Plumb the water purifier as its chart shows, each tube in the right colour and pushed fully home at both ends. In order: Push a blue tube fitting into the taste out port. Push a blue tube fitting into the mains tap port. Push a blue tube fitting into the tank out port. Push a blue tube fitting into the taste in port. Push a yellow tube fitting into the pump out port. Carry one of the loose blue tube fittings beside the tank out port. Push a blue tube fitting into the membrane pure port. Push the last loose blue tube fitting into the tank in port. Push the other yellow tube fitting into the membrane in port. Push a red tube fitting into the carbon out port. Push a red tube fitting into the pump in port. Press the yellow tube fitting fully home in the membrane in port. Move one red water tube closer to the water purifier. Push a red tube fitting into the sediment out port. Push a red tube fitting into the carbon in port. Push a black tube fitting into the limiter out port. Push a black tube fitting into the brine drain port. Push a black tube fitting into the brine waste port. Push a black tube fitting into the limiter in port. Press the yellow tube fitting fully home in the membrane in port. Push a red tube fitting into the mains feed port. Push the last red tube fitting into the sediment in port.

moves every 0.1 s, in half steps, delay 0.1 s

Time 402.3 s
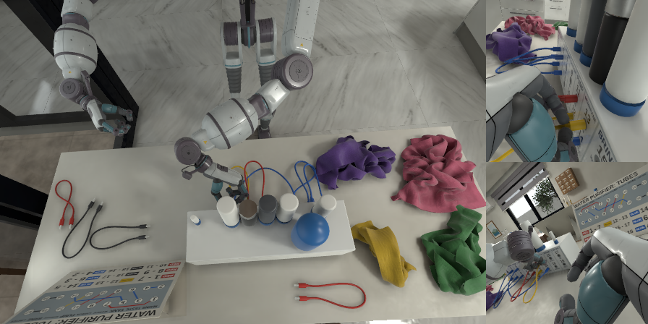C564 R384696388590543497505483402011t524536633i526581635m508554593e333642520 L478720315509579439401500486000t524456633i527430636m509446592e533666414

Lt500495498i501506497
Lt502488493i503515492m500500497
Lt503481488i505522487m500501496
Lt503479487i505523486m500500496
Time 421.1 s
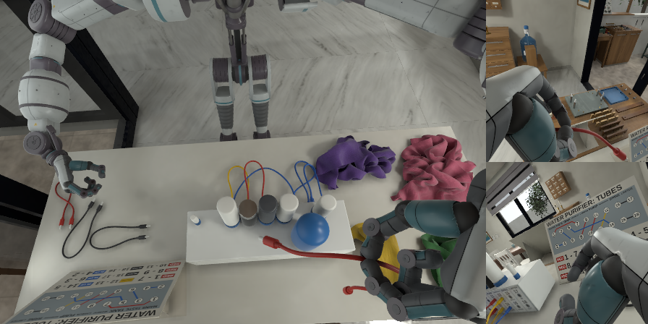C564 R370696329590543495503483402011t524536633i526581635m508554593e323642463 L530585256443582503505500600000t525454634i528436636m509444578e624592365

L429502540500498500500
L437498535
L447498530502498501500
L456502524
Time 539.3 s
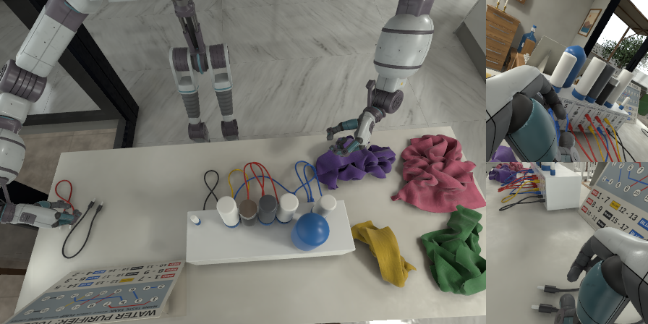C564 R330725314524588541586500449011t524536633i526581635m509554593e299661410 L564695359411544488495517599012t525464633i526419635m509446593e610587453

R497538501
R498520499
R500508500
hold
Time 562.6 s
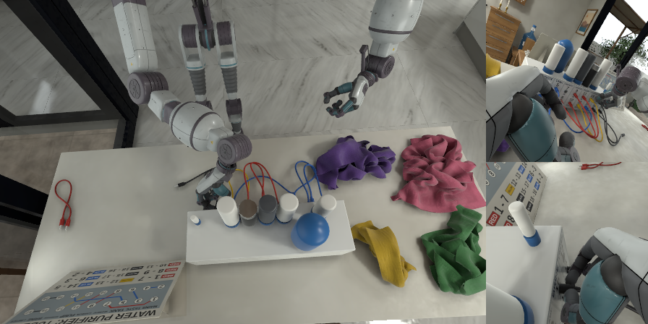C564 R464719309518580443404528509000t520546633i527574636m509556578e401679416 L565695399411544488495516599012t525464633i526419635m509446593e615583487

R499494502499496502500t500499500i500502500 L414498509503494495500
R494490510498492506500t500498500i500502499 L405502515503494495500
R489474524496486509500t500494501i499505500m500500501 L399498513503494495500e508516529
R488460540492480512500t502490500i499506499m500499506e442510505 L398496511504494493500
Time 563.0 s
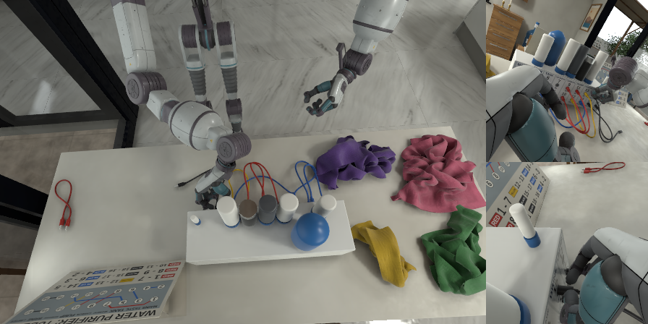C564 R464717310518580443403525505002t521544633i526576636m509556578e400679416 L546696401413548485491514599012t525464633i526419635m509446593e616584492

R479462551490476512500t503493500m500498509e424512511 L401498506504494493500
R469462549490474512500i500501500m500498509e415510514 L408496498503494495500
R463472547491476511500m500500507e413510518 L419498493503494495500
R462482540493480507500m500500505e420508517 L437500491
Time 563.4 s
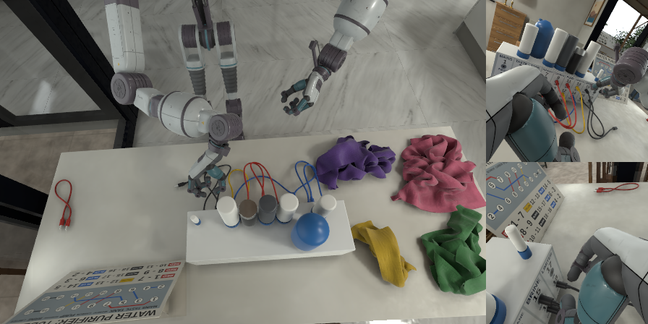C564 R458708322522578441402515484011t523536633i526581636m509554589e381682419 L523695401416552483487511598012t525464633i526419635m509446593e619602506

R463488531493484503500 L454498487500496496500
R463490524493486503500m500500502 L460498484
R462490523495484504500 L460500484501496498500e459654576
R453494525496484502500 L452500479502496497500e443668563
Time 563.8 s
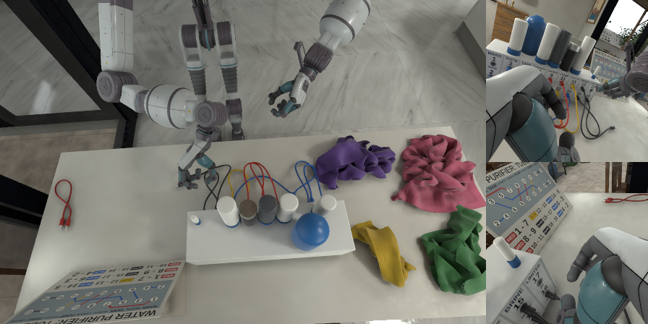C564 R451706327526576440404511473011t523536633i526581636m509554592e370683422 L515695399418554482486511598012t525464633i526419635m509446593e616623519

R444496528494482501500 L446500473502494497500e435658534
R437498531493482500500 L442500468502494497500e438632503
R427494532490478501500 L432500458503494495500e430634483
R416496539490474501500e369472556 L420500451503494495500
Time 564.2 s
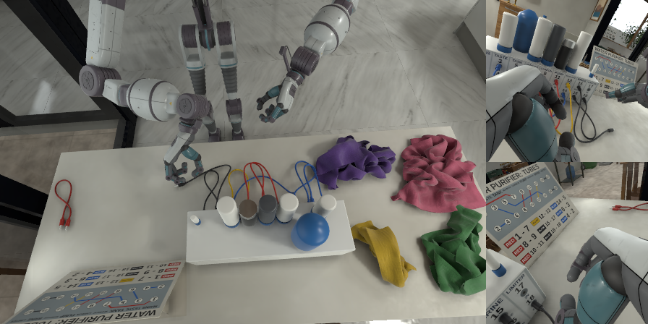C564 R440704334533573440409508460011t524536633i526580636m509554593e352682429 L502696392419556480483509598012t525464633i526419635m509446593e604655526

R406496542490472501500e360460567 L413500447503494495500
R405492544490470501500e360450577 L413500447504494493500
R405492544489470498500e363438583 L414508445504492493500
R405494544489470498500e369428589 L416516446504492493500
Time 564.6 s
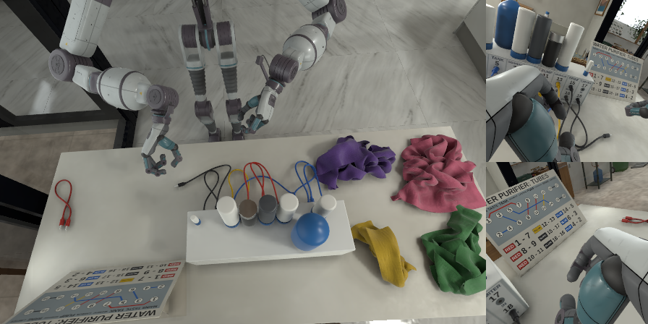C564 R418703344545569443420503440011t524536633i526580636m509554593e317671446 L482697379423560479478506597012t525464633i526419635m509446593e579689512

R405494544489470498500e377416592 L418526447504492493500
R405494544491470496500e386406593 L422534447503492495500
R405496544489470495500e397398593 L425548450503494495500
R406492542489470495500e410392592 L429556452504494493500
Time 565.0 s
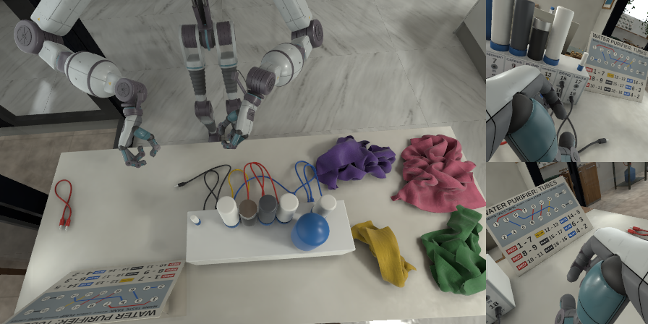C564 R399702354557564449435498424011t524536633i526580636m509554593e293652466 L464704368426563477474504596012t525464633i526419635m509446593e558703499

R406490542489470495500e425390587 L431560451504492493500
R405494541490470494500e437392583 L435564453504492493500
R407496540490472494500e451398573 L437566457505494496500
R412492536490474494500 L443558456503494495500
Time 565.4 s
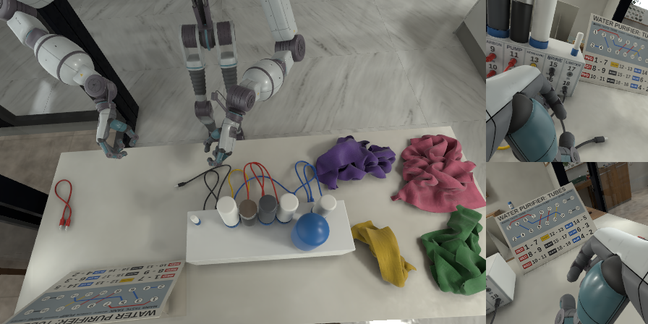C564 R381700363569558457452493413011t524536633i526580636m509554593e279630483 L450717357430567477470502595012t525464633i526419635m509446593e540711491

R433494531493478496500 L457548467503494495500
R459502519498486496500 L478530483
R481500507499492497500e497496519 L492514495
R488498504498496499500e497502519 L496508495
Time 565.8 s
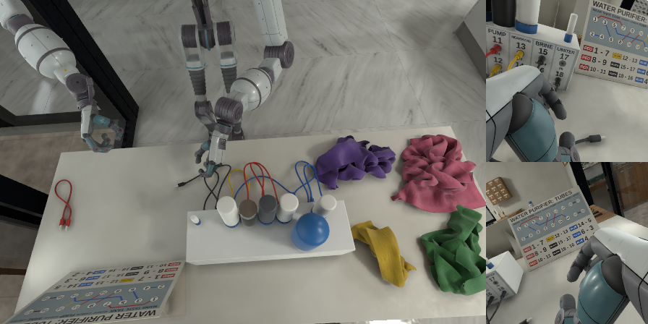C564 R371699368575556464462492408011t524536633i526580636m509554593e276621490 L443723353432569476468501595012t525464633i526419635m509446593e531713488

R490500505498496499500e498504518 L496508495500498500500
R488500504498496499500e500514522 L493510496
R487500506499496497500e500518529 L492508495
R484500506e502520530 L492508495501500498500
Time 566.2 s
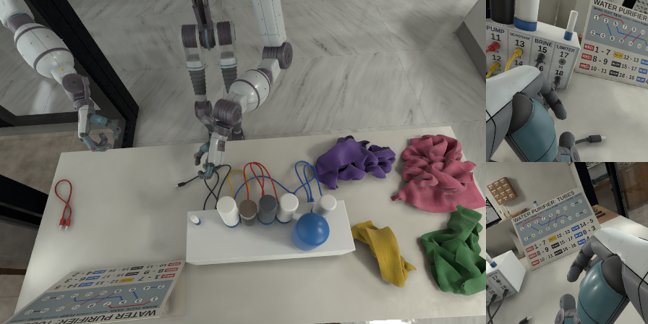C564 R369699370577555466465492407011t524536633i526580636m509554593e276623495 L442725351432569476467501595012t525464633i526419635m509446593e529714487

R485496505498496499500e503520528 L493504496
R488500507498496499500e503518525 L495508497
R487500506498496499500e502516527 L493510496500498500500
R487498506498496499500 L493506493
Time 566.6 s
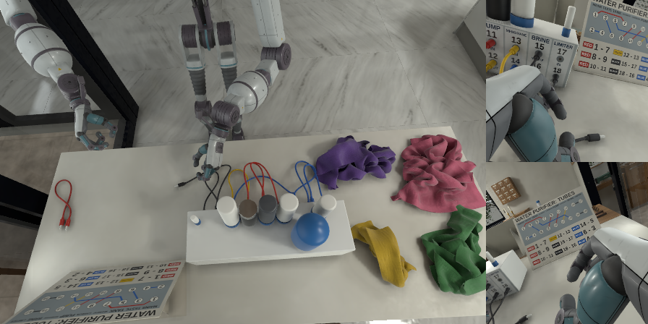C564 R366699371578554468467491406011t524536633i526580636m509554593e276626499 L441727351432569476467501594012t525464633i526419635m509446593e528714487

R487498506498496499500 L493506493501498498500
R487500506498496499500 L493508496
R481500507498494499500 L492510495
R463500517497488498500 L487512491
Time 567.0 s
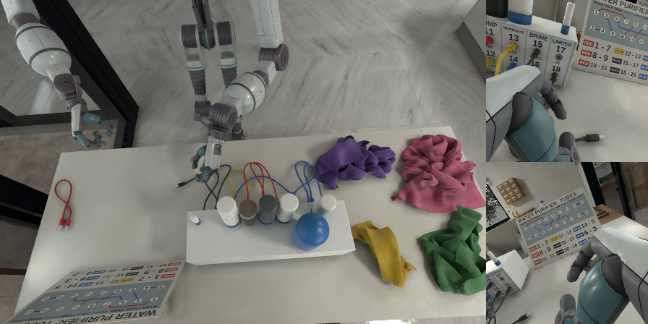C564 R363698372579553470470490405011t524536633i526580636m509554593e277630504 L439728349433570476466500594012t525464633i526419635m509446593e525714486

R445498526496484495500e525568580 L483516486501498498500e486500484
R431498534494480494500e526556571 L483516489e495498482
R421494537493474493500e522542555 L490508494e500498488
R416494539493472493500e521538542
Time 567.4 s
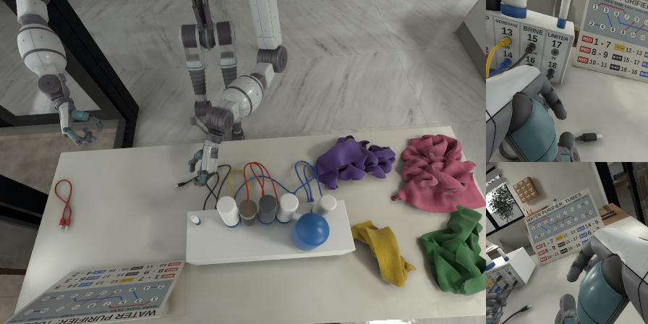C564 R352697378584550478483487402011t524536633i526580636m509554593e281641518 L436731347434571475466500594012t525464633i526419635m509446593e523714483

R419494538494472491500e517532525
R428494535494474491500 L500500500
R443496525495480492500
R461498516498486496500
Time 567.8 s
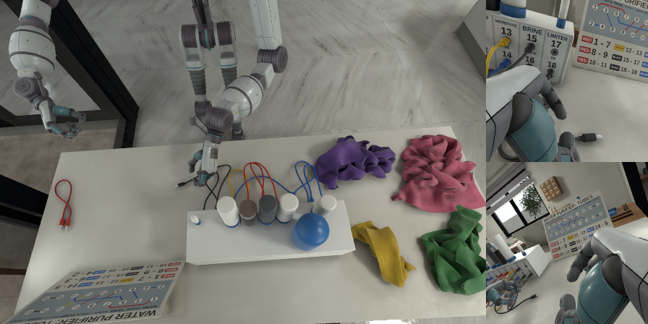C564 R334696388590544493501483402011t524536633i526580636m509554593e285648525 L436731347434571475466500594012t525464633i526419635m509446593e523714483

R483498508
hold
R503502499501498498500
R501500498
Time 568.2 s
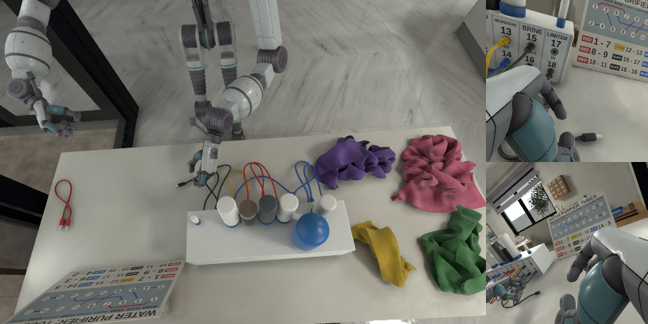C564 R332696389590543496504482402011t524536633i526580636m509554593e285648524 L436731347434571475465500594012t525464633i526419635m509446593e523714483

hold
hold
hold
Le520492487
Le548480469
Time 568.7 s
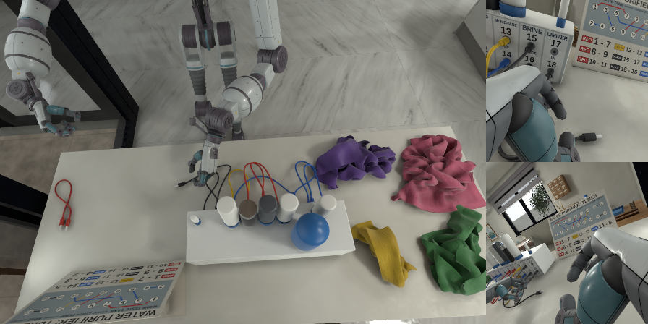C564 R332696389590543496504482402011t524536633i526580636m509554593e285648524 L436731347434571475465500594012t525464633i526419635m509446593e525713482

L501498498e565472458
Le565466454
L498500499e564464453
Le559460452
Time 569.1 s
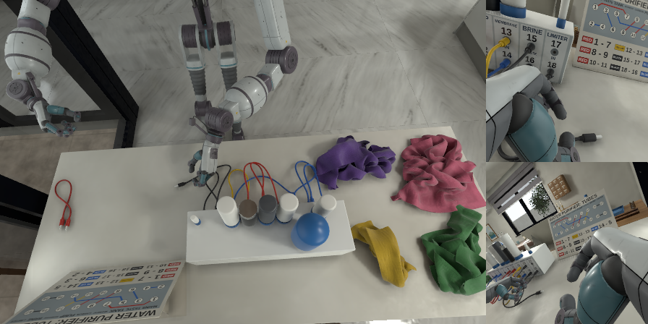C564 R332696389590543497504483402011t524536633i526580636m509554593e285648524 L436731347434571475465500594012t525464633i526419635m509446593e535709476

Le556458453
Le547462456
hold
hold
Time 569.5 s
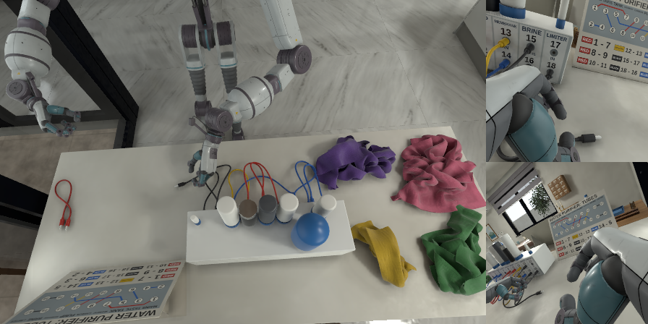C564 R332696389590543497504483402011t524536633i526580636m509554593e285648524 L436732347434571475465501594012t525464633i526419635m509446593e547700466

hold
hold
hold
L484508495502502501500
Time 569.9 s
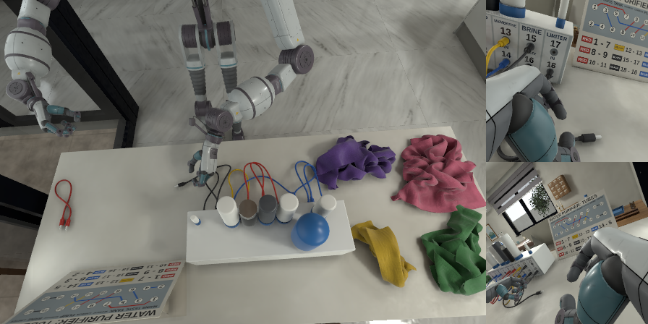C564 R332696389590543496504482402011t524536633i526580636m509554593e285648524 L436731347434571475465500594012t525464633i526419635m509446593e547700465

L466516486502504501500e477498476
L455524481500506500500
L455528481501506498500
L463534488501506498500
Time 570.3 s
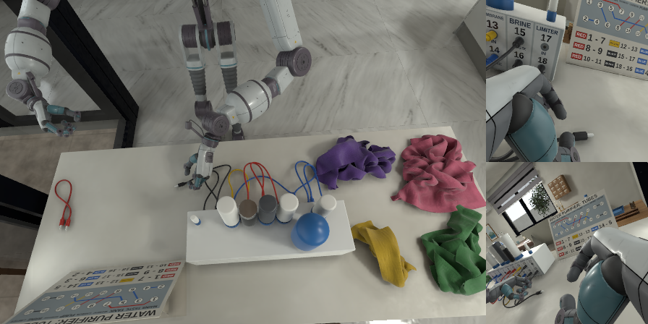C564 R332695389590543496504482402011t524536633i526580636m509554593e285648524 L430734344433570477468500595012t525464633i526419635m509446593e543700462

L477530492
L491524496
L498516499
L503514499
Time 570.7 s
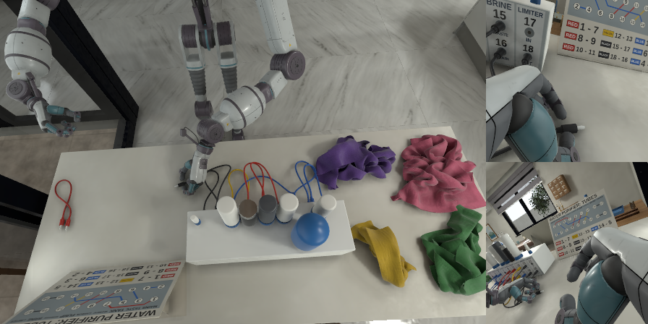C564 R332696389590543496504483402011t524536633i526580636m509554593e285648524 L424741343433571480471500596012t525464633i526419635m509446593e537701459

L502516501
L500510500
Lt499501500
Lt499498499i500504499m500500498
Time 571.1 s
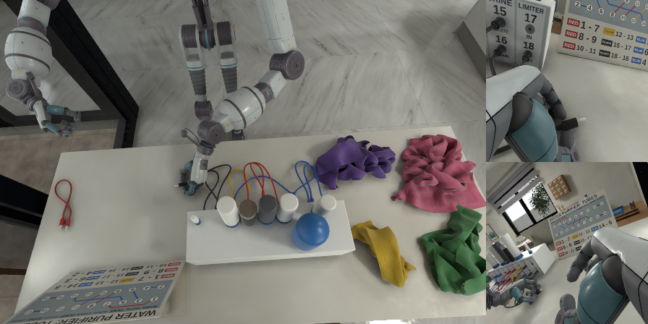C564 R332696389590543496504482402011t524536633i526580636m509554593e285648524 L424742343433571479471500596012t525464633i526419635m509446593e536702460

Lt500494498i501507498m500501496
Lt500492498i501508497
Lt500494499i501505499m500500496
Lt499505502i499494502m500500503
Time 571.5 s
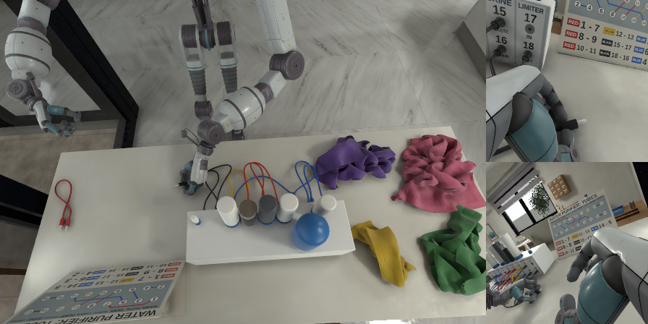C564 R332696389590543496504483402011t524536633i526580636m509554593e285648524 L425743342433571479471500596003t525459631i527426633m508446590e536702460

Lt499508503i499492503m500499504
L499506502t500497500i501505499m500500502
L499504502t501486495i503517494m500500497
L500502500t501479490i504522489
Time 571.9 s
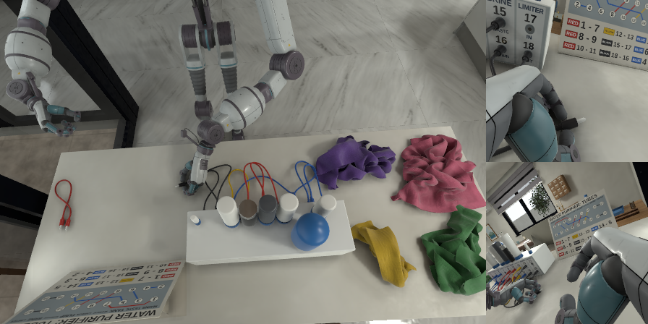C564 R332696389590543496504482402011t524536633i526580636m509554593e285648524 L424742343433571479471500596004t526460632i527425634m508446591e536702460

L500502500501500503500t501481491i503518491m500500496
Lt502481491m500500496
Lm500500496
Lt502480490i503519489m501500496
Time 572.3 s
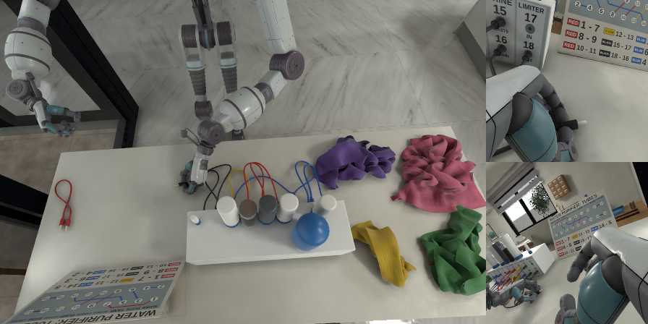C564 R332695389590543496504482402011t524536633i526580636m509554593e285648524 L424742343432571479471500596000t525457632i528429634m508445587e536702460

L500502500t502480490i503520489m501500496
hold
L500502500i503520488m500500496
hold
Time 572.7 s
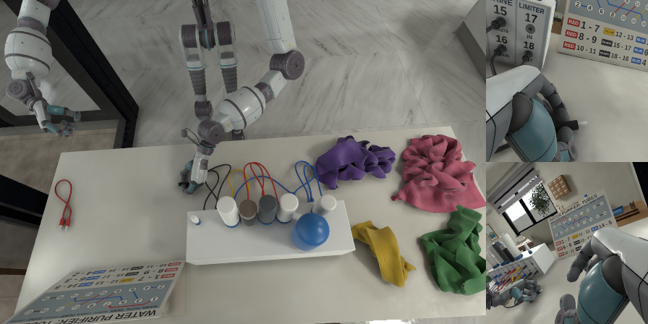C564 R332695389590543496504482402011t524536633i526580636m509554593e285648524 L425742343432571480471500596000t525457633i528429635m509445583e537702460

hold
Lm500499498
L500494500
L500478500e508492491
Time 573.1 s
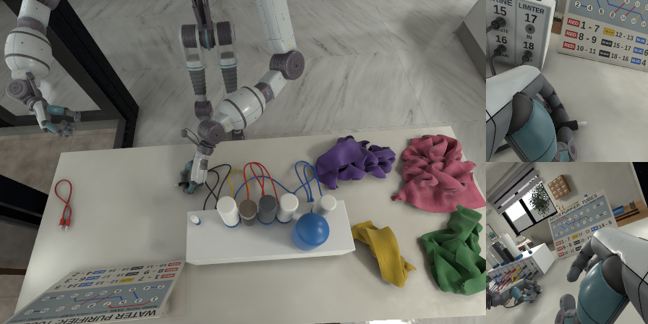C564 R332696389590543496504482402011t524536633i526580636m509554593e285648524 L424742343432571480471499596000t524456633i527429635m509444579e537702460

L498454499t503481490i504518489e511488486
L498434499500498500500t502485492i503515491m500500499e510488485
L501428498501490498500t501489495i502511494m500499498e498496489
L509422494502480497500t501490496i502510495e483504494
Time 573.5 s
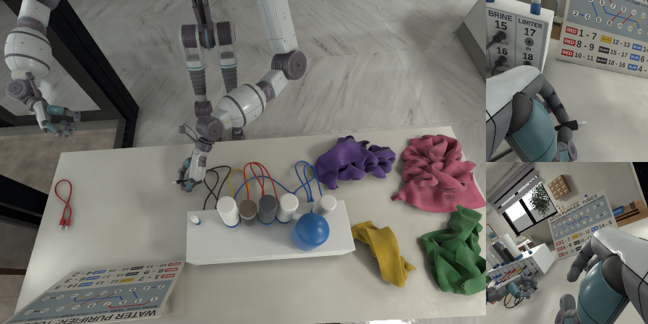C564 R332695389590543496504482402011t524536633i526580636m509554593e285648524 L424732342433571478469500595000t524457633i527429635m509444578e538700458

L513436494503472495500t502488494i503512493m500500501e467512500
L517458492503466495500t503485493i503514492e456518505
L520480491504462493500t503483491i503516490e448520507
L523492491504462493500t503481490i502518489e445520508
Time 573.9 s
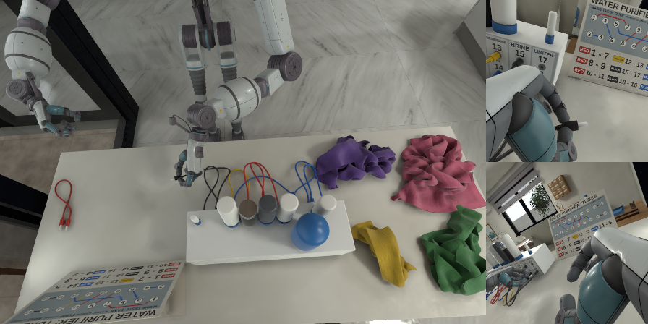C564 R332696389590543496504482402011t524536633i526580636m509554593e285648524 L428720340441573466449499586000t524457633i528429635m509444578e530703458

L520498491504462493500t503479489i504520488e445518505
L520502491504462493500
L520500491503462495500
L520502491503462495500t503480488
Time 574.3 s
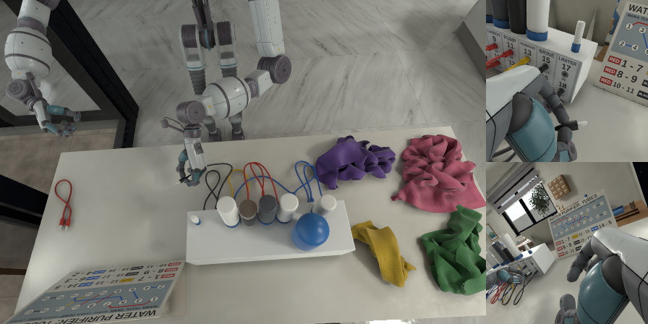C564 R332695389590543496504482402011t524536633i526580636m509554593e285648524 L434719338454576454428499569000t524456633i527429635m509444578e519707459

L522504492506462494500
L520502491506462494500e445500486
L520502491506462494500
L521504490506462494500
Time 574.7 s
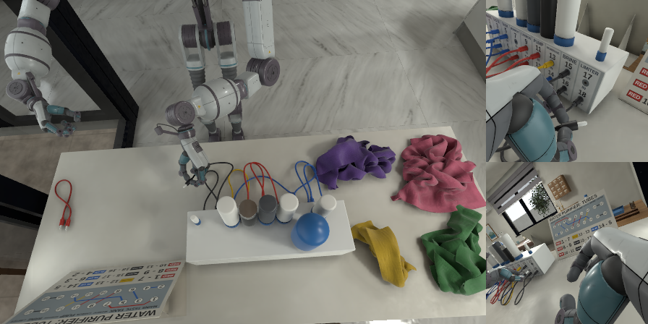C564 R332695389590543496504482402011t524536633i526580636m509554593e285648524 L439719336470578446412499547000t524456633i527429635m509444578e507707457

L521502490507464497500
L520500491507462497500
L520500491507462497500e447486475
L518502490507462497500e458480466
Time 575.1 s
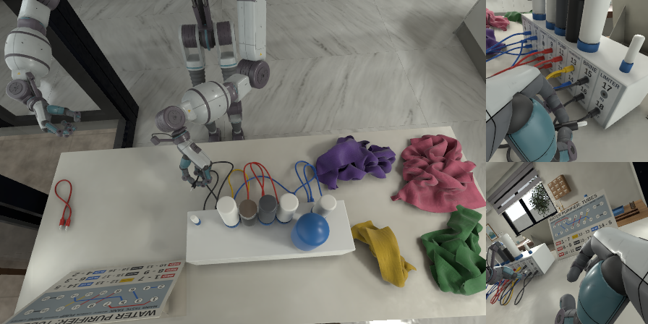C564 R332695389590543496504482402011t524536633i526580636m509554593e285648524 L444719333486581443402498522000t524456633i527429635m509444578e496705454

L519502486507464497500e473472454
L517504480507468497500e484466447
L516506472506478499500e495464445
L507510467503488499500e499470454
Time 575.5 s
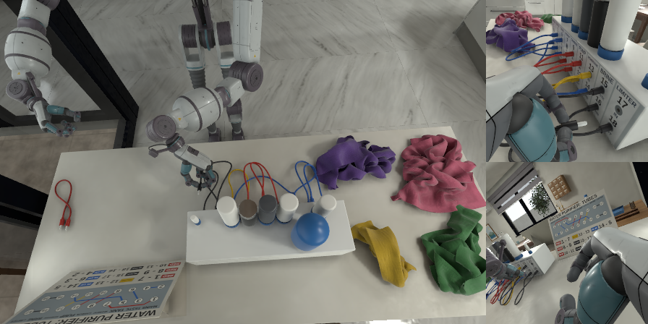C564 R332695389590543496504482402011t524536633i526580636m509554593e285648524 L448719331499583444400499500000t524456633i527429635m509444578e492701446

L503508473503494499500
L500504488
Lt503481489i504518488
Lt502485492i503515491m500500499
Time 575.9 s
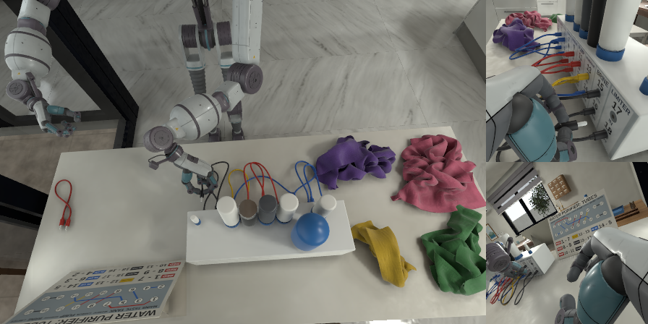C564 R332696389590543496504482402011t524536633i526580636m509554593e285648524 L450721325503584446400500494000t524456633i527429635m509444578e492697440

Lt501489494i502511493m500500498
L501500498t501492496i502509495m500500499
L499500497
L499498487502498501500m500500501e496488483
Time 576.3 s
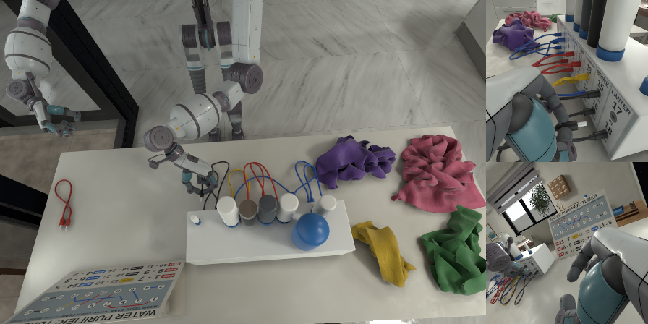C564 R332695389590543496504482402011t524536633i526580636m509554593e285648524 L450721326503584446400499494000t523457633i527429635m509444577e492697440

L496494476504494500500e493474467
L497494467506492502500t502490495i502510495e491462454
L497496465506492502500i501509495m500500501e495458452
L499496468504494500500t502489494i502511494e498464458
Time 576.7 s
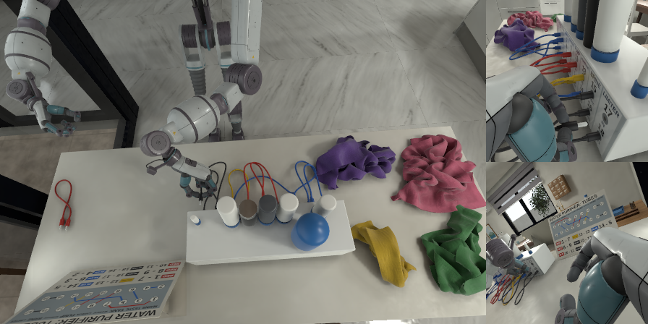C564 R332695389590543496504482402011t524536633i526580636m509554593e285648524 L449720321504585448400499490000t524457633i528429635m509444578e490692434

L500496474t502486493i502513492e499472468
L501498479t502487494i503512493e503480476
L501496484502500501500t501490495i501510495m500500499e506480480
L500500488504500500500e506480480
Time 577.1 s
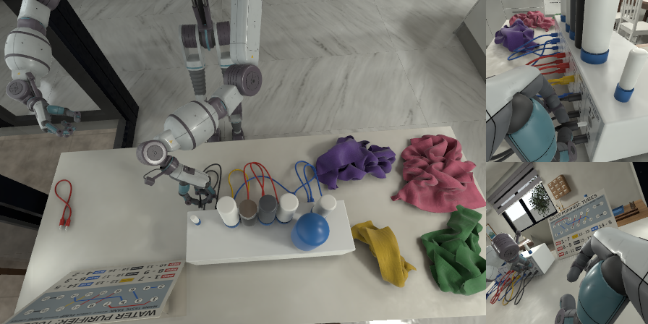C564 R332695389590543496504482402011t524536633i526580636m509554593e285648524 L449719315506586449401499487000t524457633i527429635m509444578e490685426

L500494488506500502500t501491495i501509495e502478478
L500498493506500502500
Lt501489495i502511494m500500501
Lt502487494i502513493
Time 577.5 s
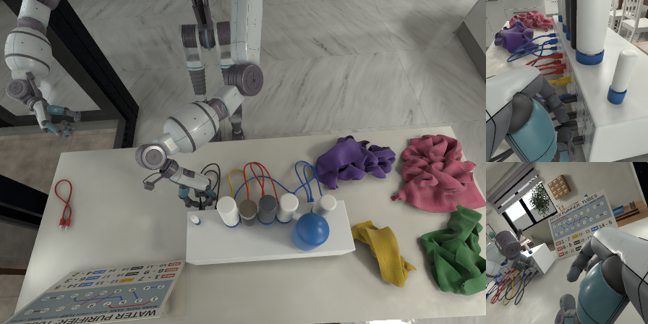C564 R332695389590543496504482402011t524536633i526580636m509554593e285648524 L450719313506588453401499487000t524457632i527429635m509444578e491681423

Lt502485492i503515491
Lt503483491i504517490
Lt503481490i504519488
L499500497t503480489i504520487
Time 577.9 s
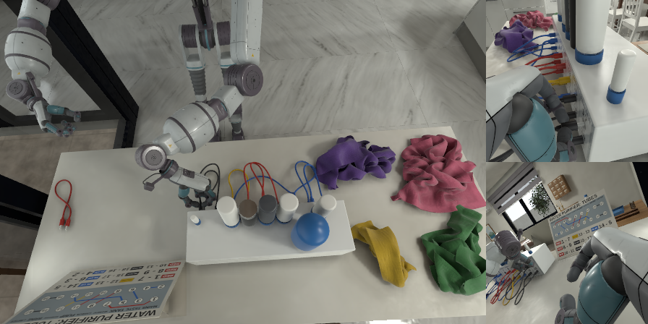C564 R332695389590543496504482402011t524536633i526580636m509554593e285648524 L450719313506588453401499487000t524457632i527429635m509444578e491681423

L498500492491500499500e510494495
L500500486483498496500e516488489
L500500481488492497500e505480482
L500498481496488500500e488474478
